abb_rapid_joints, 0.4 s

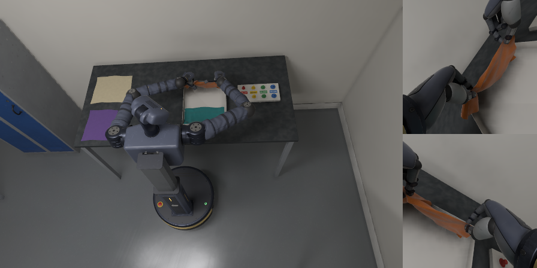R joints 77 63 -93 94 48 -32 56, 643 -328 122, 23 16 -96, 97 -1 23, 0, tips 15 41 123, 17 54 123, 6 45 63, -11 43 56, -22 42 51. L joints 78 -2 -94 67 34 -54 60, 644 -155 121, 25 -1 -97, -86 45 -23, 0, tips 16 -38 125, 16 -53 126, 6 -45 63, -10 -43 56, -22 -42 51. Torso joints 751. Base. Camera -626 -380 1734, 46 9 -88, 1 -100 -9
T_ROB_R: MoveAbsJ [76.7,63.4,-92.7,93.7,48.3,-31.8,56.5], vmax, fine, tool0;
T_ROB_R: g_MoveTo 0.0;
T_ROB_R: Set_thumb [15.1,40.9,122.6];
T_ROB_R: Set_index [16.7,54.5,123.4];
T_ROB_R: Set_middle [6.4,45.1,62.7];
T_ROB_R: Set_ring [-10.5,43.1,56.1];
T_ROB_R: Set_little [-22.0,41.8,51.1];
T_ROB_L: MoveAbsJ [78.1,-2.4,-93.8,67.2,34.4,-54.3,60.0], vmax, fine, tool0;
T_ROB_L: g_MoveTo 0.0;
T_ROB_L: Set_thumb [15.8,-37.9,125.5];
T_ROB_L: Set_index [16.4,-53.0,126.0];
T_ROB_L: Set_middle [6.4,-44.9,62.8];
T_ROB_L: Set_ring [-10.2,-43.0,56.1];
T_ROB_L: Set_little [-21.9,-41.8,51.1];
Set_torso [750.5];
Set_base [0.0,0.0,0.0];

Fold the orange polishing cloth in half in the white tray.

T_ROB_R: MoveAbsJ [72.1,67.5,-91.9,98.6,41.3,-30.2,61.9], vmax, fine, tool0;
T_ROB_R: Set_thumb [17.1,56.9,115.6];
T_ROB_R: Set_index [18.9,39.3,116.5];
T_ROB_R: Set_middle [6.4,44.8,63.2];
T_ROB_R: Set_ring [-10.8,43.4,56.0];
T_ROB_R: Set_little [-21.4,41.5,51.4];
T_ROB_L: MoveAbsJ [73.1,-2.2,-92.1,72.2,27.1,-59.3,63.5], vmax, fine, tool0;
T_ROB_L: Set_thumb [16.3,-57.6,118.5];
T_ROB_L: Set_index [18.9,-35.8,119.6];
T_ROB_L: Set_middle [6.4,-45.0,62.7];
T_ROB_L: Set_ring [-10.7,-42.6,55.6];
T_ROB_L: Set_little [-21.5,-41.8,51.0];
